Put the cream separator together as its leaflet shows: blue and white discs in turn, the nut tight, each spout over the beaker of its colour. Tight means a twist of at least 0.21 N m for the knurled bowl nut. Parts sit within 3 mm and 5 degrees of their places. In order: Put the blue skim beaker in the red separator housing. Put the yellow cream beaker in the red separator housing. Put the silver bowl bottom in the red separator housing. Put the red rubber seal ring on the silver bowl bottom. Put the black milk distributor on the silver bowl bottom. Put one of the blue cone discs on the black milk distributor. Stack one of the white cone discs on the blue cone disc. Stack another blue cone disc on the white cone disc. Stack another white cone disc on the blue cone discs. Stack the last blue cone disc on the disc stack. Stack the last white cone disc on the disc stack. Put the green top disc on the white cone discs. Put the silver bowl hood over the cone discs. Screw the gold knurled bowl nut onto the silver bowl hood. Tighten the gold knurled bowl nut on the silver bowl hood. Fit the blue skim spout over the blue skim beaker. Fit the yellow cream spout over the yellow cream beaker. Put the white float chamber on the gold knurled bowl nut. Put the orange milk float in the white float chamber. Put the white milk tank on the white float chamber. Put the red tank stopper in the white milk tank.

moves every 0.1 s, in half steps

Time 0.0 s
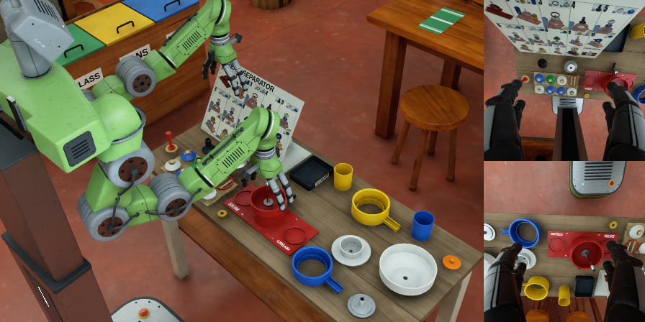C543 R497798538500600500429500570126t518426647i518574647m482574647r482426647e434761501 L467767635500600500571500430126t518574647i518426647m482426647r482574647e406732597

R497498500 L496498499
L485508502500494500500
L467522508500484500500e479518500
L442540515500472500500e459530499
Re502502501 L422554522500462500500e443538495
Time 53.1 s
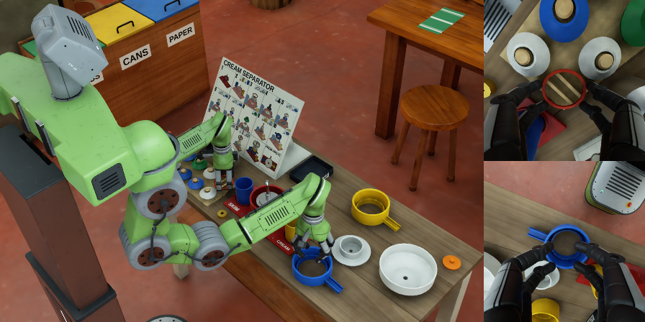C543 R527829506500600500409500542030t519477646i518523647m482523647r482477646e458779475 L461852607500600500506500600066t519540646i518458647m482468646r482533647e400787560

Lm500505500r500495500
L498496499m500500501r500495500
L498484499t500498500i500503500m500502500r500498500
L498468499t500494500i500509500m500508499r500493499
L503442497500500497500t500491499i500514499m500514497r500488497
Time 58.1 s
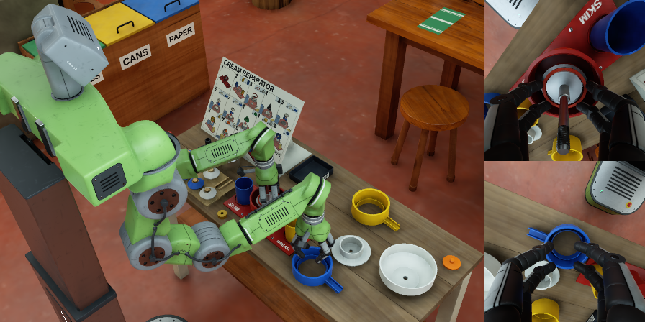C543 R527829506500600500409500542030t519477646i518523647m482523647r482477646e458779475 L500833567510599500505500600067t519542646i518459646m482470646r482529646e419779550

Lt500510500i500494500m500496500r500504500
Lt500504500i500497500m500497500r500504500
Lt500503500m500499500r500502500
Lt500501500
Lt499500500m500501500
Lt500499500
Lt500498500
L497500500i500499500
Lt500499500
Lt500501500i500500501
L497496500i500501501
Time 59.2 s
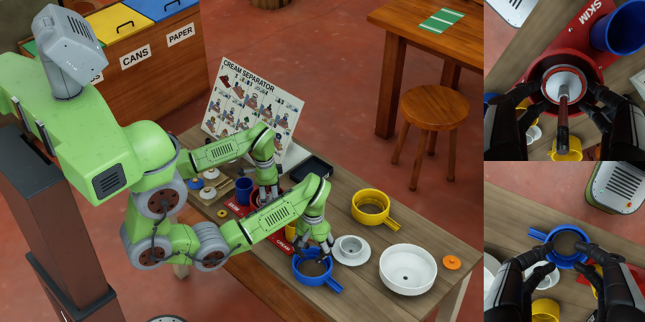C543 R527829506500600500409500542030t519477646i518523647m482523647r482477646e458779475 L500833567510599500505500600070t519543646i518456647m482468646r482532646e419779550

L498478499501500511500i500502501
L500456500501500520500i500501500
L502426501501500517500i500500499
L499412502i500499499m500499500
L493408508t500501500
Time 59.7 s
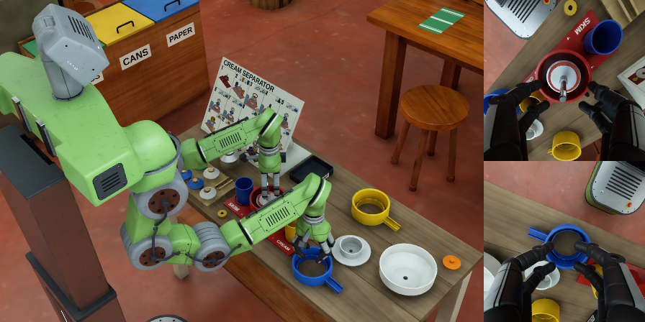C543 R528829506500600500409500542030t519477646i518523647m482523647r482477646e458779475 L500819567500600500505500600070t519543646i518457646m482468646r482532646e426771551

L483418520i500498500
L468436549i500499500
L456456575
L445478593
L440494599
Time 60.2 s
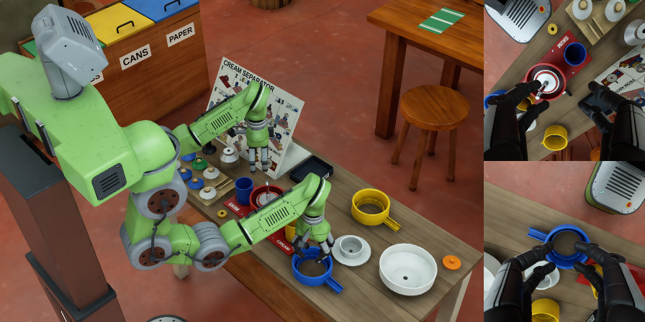C543 R527829506500600500409500542030t519477646i518523647m482523647r482477646e458779475 L491807583501600500505500600072t519544646i518456646m482467646r482532646e422766557

L438508602
L439514601
L440520599
L440524596
L442528598
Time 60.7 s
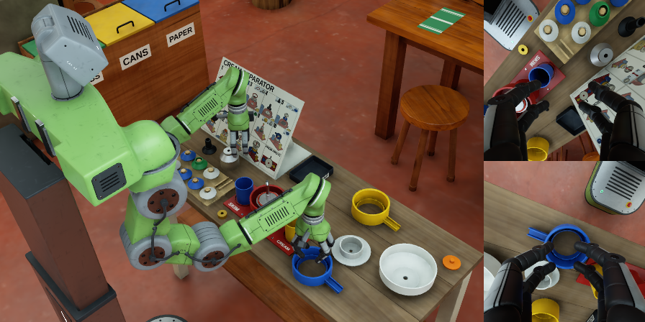C543 R527829506500600500409500542030t519477646i518523647m482523647r482477646e458779475 L477811606500600500505500600072t519544646i518456646m482467646r482532646e414768566

L442530598
L443532596
L441534595
L441536595
L444538592
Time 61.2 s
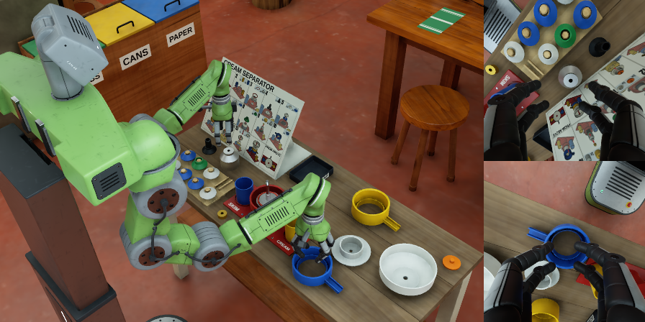C543 R527829506500600500409500542030t519477646i518523647m482523647r482477646e458779475 L461821633500600499505501600072t519544646i518456646m482467646r482532646e409770577

L445542590
L447546589
L450548581
L458546570
L469542547
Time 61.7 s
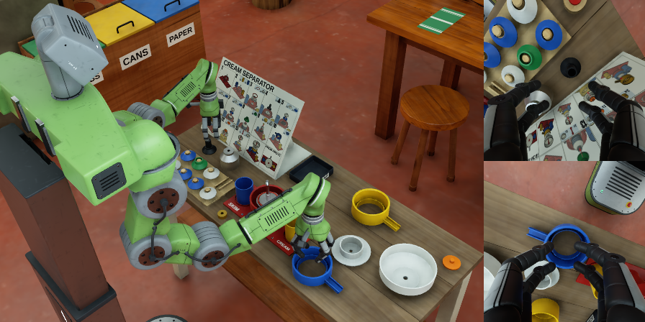C543 R527829506500600500409500542030t519477646i518523647m482523647r482477646e458779475 L449833654499600499505501600072t519544646i518456646m482467646r482532646e407768590

L481532528
L492518509
L499504502
hold
hold
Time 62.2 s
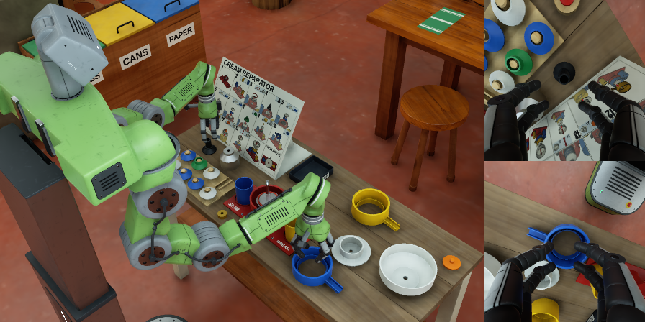C543 R527829506500600500409500542030t519477646i518523647m482523647r482477646e458779475 L448837657500600500505500600072t519544646i518456646m482467646r482532646e406767592

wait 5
L500498497
hold
L500498497
hold
hold
L497500497t500494500i500506500m500505500r500495500
L498504496t500488500i500511500m500510500r500491500
L500506497t500488500i500512500m500504500r500496500
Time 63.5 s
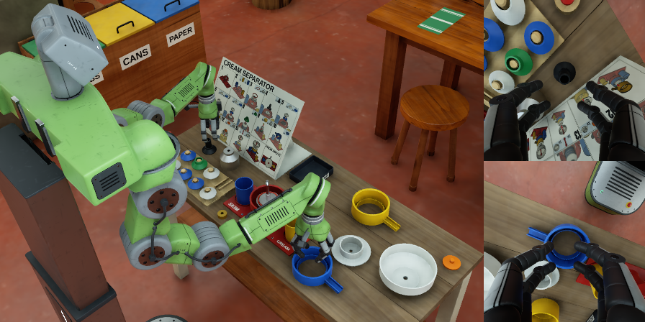C543 R527829506500600500409500542030t519477646i518523647m482523647r482477646e458779475 L448837657500600500505500600062t519539646i518461647m482471646r482528646e406767592

L500508497t500488500i500512500m500504500r500496500
L498506499t500489500i500512500m500503500r500497500
L498506499t500496499i500506499m500508499r500493499
L500506497t500486495i500521493m500524492r500476492
L500506497t500498500i500503500m500500501r500500501
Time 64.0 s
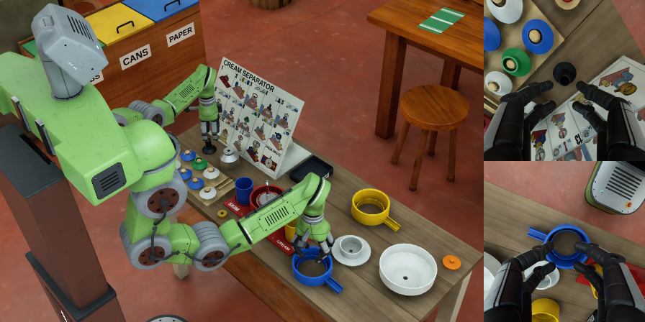C543 R527829506500600500409500542030t519477646i518523647m482523647r482477646e458779475 L448840656500600500505500600029t519523645i518478645m482483645r482517644e406768592

L500506497t500491498i500513497m500509497r500491497
L498508499t500504503i500493503m500488504r500512504
L497520497
L497530497r500509503
L498530496
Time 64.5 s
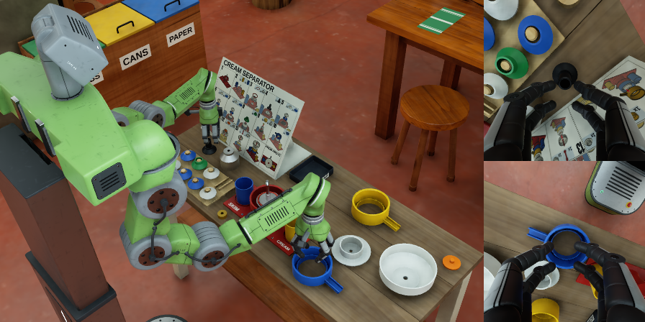C543 R527829506500600500409500542030t519477646i518523647m482523647r482477646e458779475 L448843656500600500505500600026t519522646i518479646m482479646r482521646e407768593

L498520499
L498510499
L498502499500500497500
hold
hold
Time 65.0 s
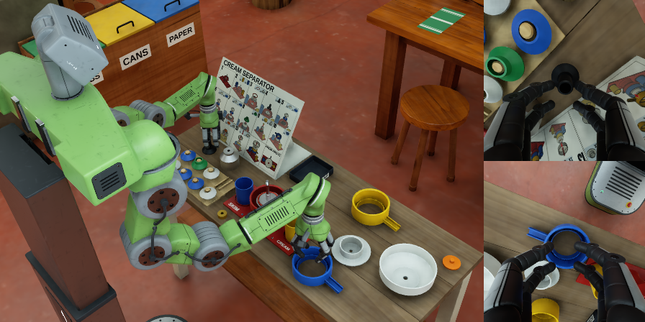C543 R527829506500600500409500542030t519477646i518523647m482523647r482477646e458779475 L448847656501600500505500600029t519522647i518477646m482477647r482523647e407768593

L498500499t500497500i500502501m500503500r500497500
Lt500495500i500504501m500505500r500495500
Lt500495500i500505500m500505500r500495500
Lt500495500i500506500m500506500r500495500
L500498497t500496499i500506498m500505498r500495498
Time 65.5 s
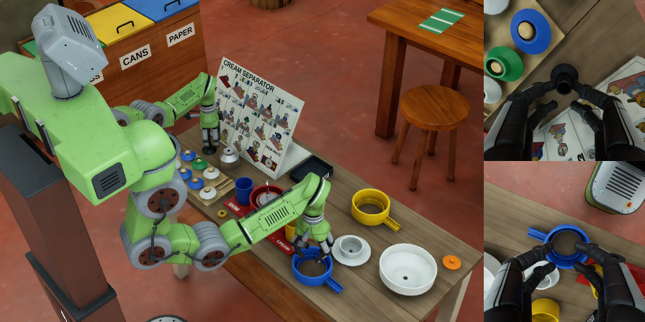C543 R527829506500600500409500542030t519477646i518523647m482523647r482477646e458779475 L448848656501600500505500600020t519517647i518481647m482482647r482518647e407768593

Lt500484493i500523490m500522490r500478490
Lt500474485i500537478m500535479r500465479
L498496499t500473485i500538477r500469481
L500482497t500475487i500536480m500523487r500477487
L501464493502500501500t500476489i500535481m500522488r500478488
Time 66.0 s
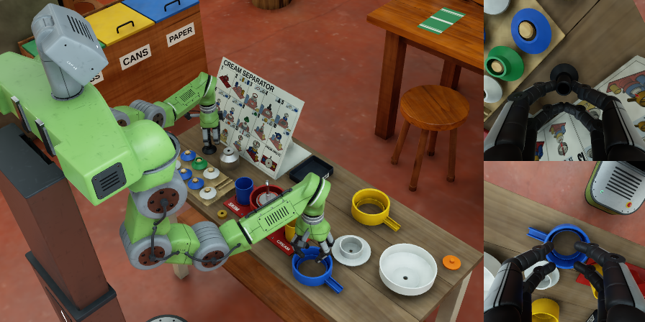C543 R527829506500600500409500542030t519477646i518523647m482523647r482477646e458779475 L449847656501600500505500600016t519515645i518483646m482495641r482505641e407768593

L511442478t500477489i500535482m500521489r500479489
L523426459t499478490i500534483m500520489r500480489
L534422440t499479490i500531485m500518490r500482490
L540424426t500481492i500529487m500516492r500485492
L547432416t500483492i500526488m500513493r500487493
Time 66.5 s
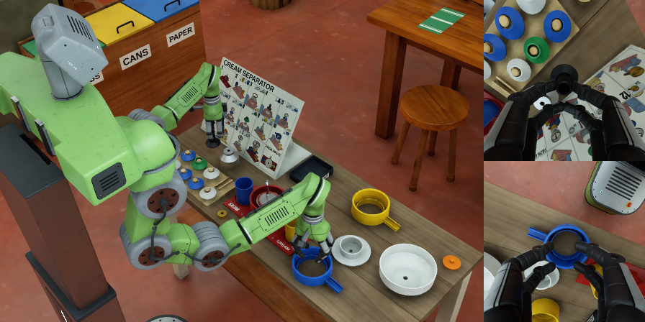C543 R527829506500600500409500542030t519477646i518523647m482523647r482477646e458779475 L455830645501600501505499600016t518515646i518483646m482495642r482505642e407771584

L551438414t500484493i500525489m500512494r500488494
L551444411t500485494i500523490m500510495r500490495
L552446410t500486494i500522491m500509496r500491496
L553450408i500521491r500492496
L555454407t500487494i500520492m500508496
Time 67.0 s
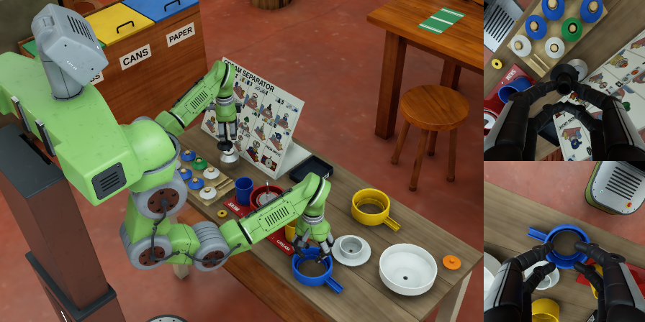C543 R527829506500600500409500542030t519477646i518523647m482523647r482477646e458779475 L468815623501600501505499600016t518516646i518483646m482494643r482506643e411770573

L554456404t500487495m500507497r500493497
L554458404i500519493
L554460404
Re502502501 L553462406e530470468
L554464404t500488495i500518493m500506497r500494497
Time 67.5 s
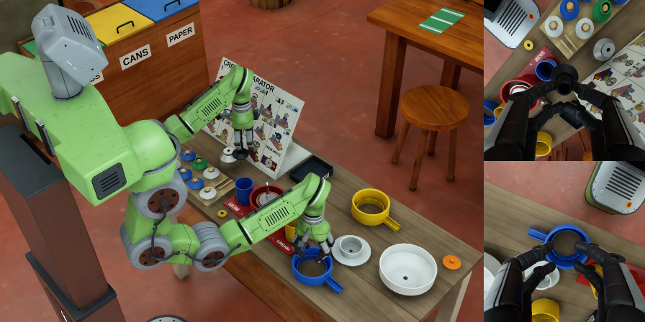C543 R527829506500600500409500542030t519477646i518523647m482523647r482477646e458779475 L481806602500600501505499600017t518516646i518483647m482494643r482506643e418765564

L554468404t500489496i500517494m500505498r500495498
L554472404i499516494m500504498r500496498
L554476404
L549482410t500490496
L544490419i499515494m500503498r500497498
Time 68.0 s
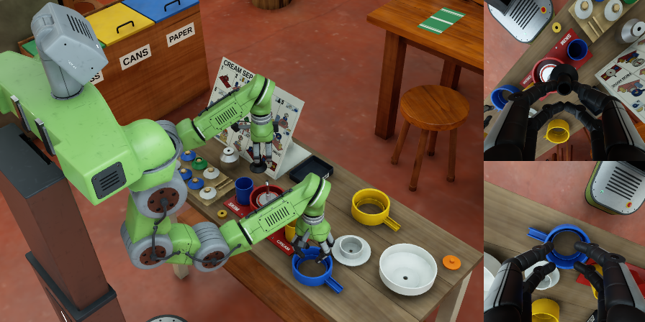C543 R527829506500600500409500542030t519477646i518523647m482523647r482477646e458780475 L496799577500600501505499600017t518516647i518483647m482494643r482506643e427760555

L531502440
L519510463i499515494m500504498r500496498
L506510484t500488495i499517493m500506497r500494497
Lt500487495i499518493m500507497r500493497
Li499519493
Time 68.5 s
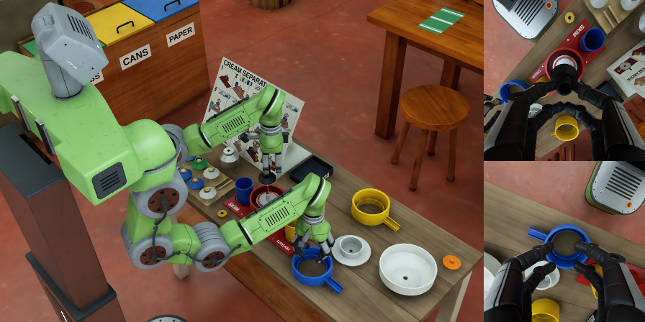C543 R527829506500600500409500542030t519477646i518523647m482523647r482477646e458780475 L502801566500600500505500600017t518516647i518483647m482494643r482506642e430761551

Li499519492
Li499518493
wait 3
Lt500488495i499517493m500506498r500495498
L496498502
L495498503
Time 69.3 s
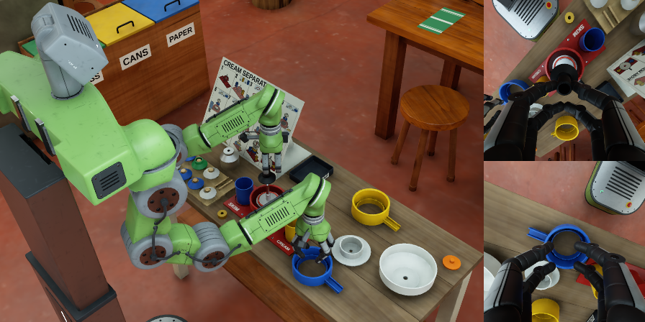C543 R527829506500600500409500542030t519477646i518523647m482523647r482477646e458780475 L502800566500600500505500600017t518516647i518483647m482494643r482506643e430761551

Li499517494m500505498
Li499517494
Lt500489496i499516494r500495498
L497500500i499516494m500504498
L497508500i499516494r500496498
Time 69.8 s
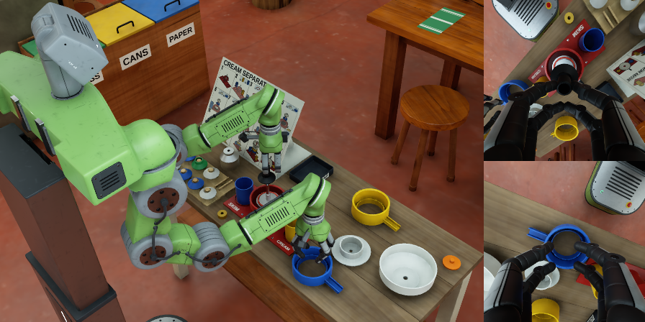C543 R527829506500600500409500542030t519477646i518523647m482523647r482477646e458780475 L502801566500600500505500600017t518516647i518483647m482494643r482506643e430761551

L497520500i498515494
L497534500t500490496i498515494m500503498
L497546500i498515494
L497554500i498515495r500497499
L497556500500500500500t500489496i498516494m500505498r500495498
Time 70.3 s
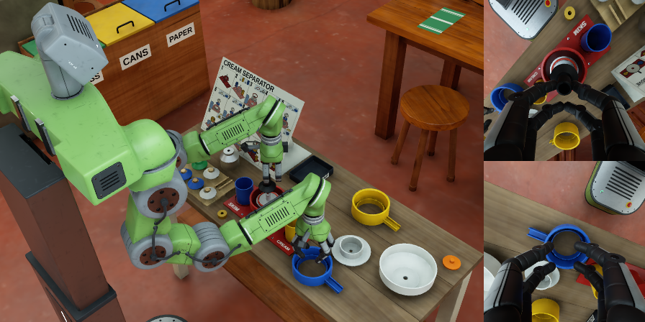C543 R527829506500600500409500542030t519477646i518523647m482523647r482477646e458780475 L502810567500600500505500600017t518516647i518483647m482493643r482506643e429766551

L497552500t500488495i498517493m500506498
L496546499i498517493
L496534499i498517494m500505498
L496526499i498517494
L497520500t500489496i498516494
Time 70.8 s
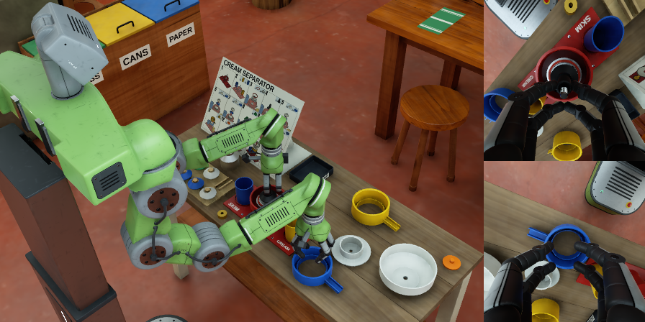C543 R527829506500600500409500542030t519477646i518523647m482523647r482477646e458780475 L502822566500600500505500600017t518516647i518483647m482494643r482506643e428771551

L497518500i498516494
L497510500i498516494m500504498r500496498
Li498516494
L497498500t500490496i498515494
Li498515494m500503499r500497499
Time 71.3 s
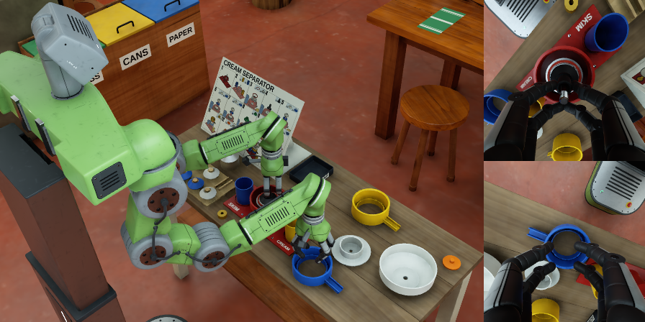C543 R527829506500600500409500542030t519477646i518523647m482523647r482477646e458780475 L502824566500600500505500600017t518516647i518483647m482494643r482506643e427772551

Lt500492497i498511496m500502499
L497500500t500497499i499504499m500501500r500499500
Lt500501500i500499500m500499500r500501500
L497500500t500501500i500499500m500499500
Lt500502500i500498500m500498500r500502500
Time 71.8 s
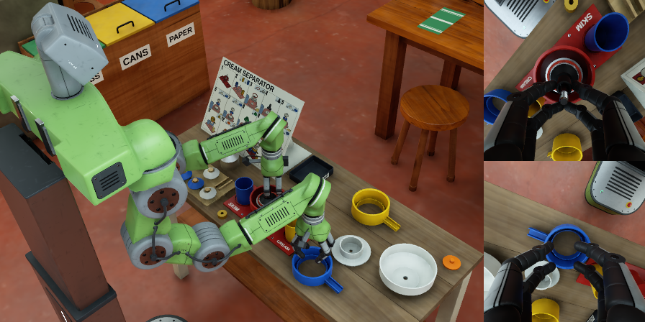C543 R527829506500600500409500542030t519477646i518523647m482523647r482477646e458780475 L502824567500600500505500600021t518518647i518481647m482492643r482508643e427772551

Lt500502500i500498500m500498500r500503500
L497494500t500505500i500495500m500492501r500508501
L494474500t500510500i500490500m500484502r500516502
L490450505500502500500t500514500i500486500m500478503r500521503
L475430513500508500500t500512500m500481502r500519502
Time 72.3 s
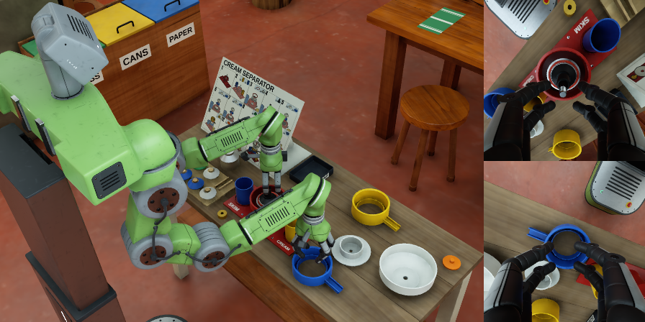C543 R527829506500600500409500542030t519477646i518523647m482523647r482477646e458780475 L501818567500600500506500600045t518531647i518469647m482474646r482526646e427771551

L458424524499514502500
L433438540499522502500m500494500
L414460553499528502500r500503500
L402492558500530503500
L399512561500532503500
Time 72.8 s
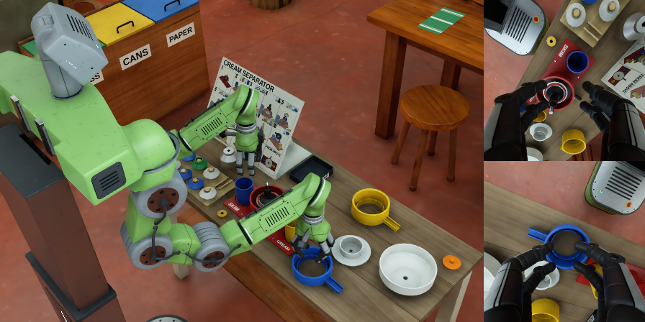C543 R527829506500600500409500542030t519477646i518523647m482523647r482477646e458779475 L482808578501600500528500596054t518535647i518465647m482466646r482535646e415769554

L401528559500532503500
L403536556500532503500
L405544555500532503500
L407550555502530501500
L410556554500528500500
